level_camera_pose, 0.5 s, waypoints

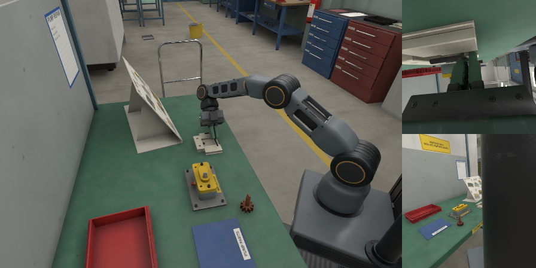R 53 600 811, 15 71 -69, 98 0 22, 5. Base. Camera 633, 0 59 81, 100 1 0
R513650453515571431598500522005 B500500500

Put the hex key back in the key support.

R513652453515571431598500522026
